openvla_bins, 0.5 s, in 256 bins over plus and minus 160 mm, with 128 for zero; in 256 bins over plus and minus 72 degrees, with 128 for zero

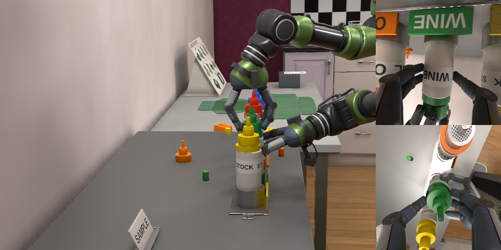R 150 -3 1347, 6 97 24, 97 -12 20, 41, tips 0 -29 145, 12 30 147, -12 29 147. L 159 57 1360, -86 32 40, -34 23 -91, 50, tips 0 33 145, 12 -34 147, -12 -34 146. Base. Camera 483, -3 -97 -23

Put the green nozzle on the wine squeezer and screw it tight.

129 128 130 131 221 151 47 128 136 125 128 120 126 128 118 126 128 128 129 127 105 122 71 128 128 128 128 128 128 128 128 128 128 128 128
